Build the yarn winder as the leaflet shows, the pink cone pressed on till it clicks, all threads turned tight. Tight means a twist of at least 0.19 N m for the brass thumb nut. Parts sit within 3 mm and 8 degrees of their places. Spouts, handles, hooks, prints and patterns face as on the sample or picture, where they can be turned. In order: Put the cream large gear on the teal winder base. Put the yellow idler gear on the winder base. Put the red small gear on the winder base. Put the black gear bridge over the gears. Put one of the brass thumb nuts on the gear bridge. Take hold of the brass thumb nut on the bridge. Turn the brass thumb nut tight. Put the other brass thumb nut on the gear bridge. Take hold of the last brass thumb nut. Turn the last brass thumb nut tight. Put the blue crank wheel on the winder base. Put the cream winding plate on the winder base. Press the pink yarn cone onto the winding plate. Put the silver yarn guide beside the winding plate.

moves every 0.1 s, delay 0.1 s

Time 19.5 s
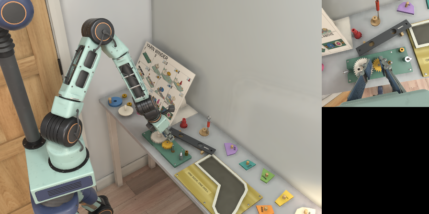C539 R512773535533590529566500425027e447633522

R526490542503463497500
R526496545503461498500
R526499544503461499500
R523500541504463499500e530535511
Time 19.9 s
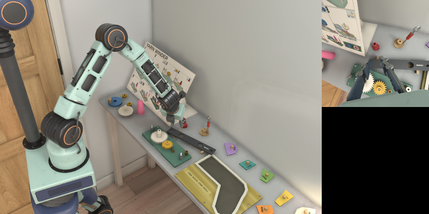C539 R524769553514588545596500471034e459636517

R521502538504466499500
R514504526503476499500
R509505515502486499500
R504503507502494500500
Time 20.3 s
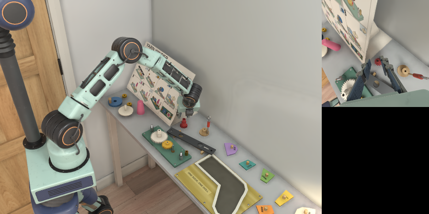C539 R532771566492587549599500514034e471651521

hold
hold
hold
R500506499500500499510
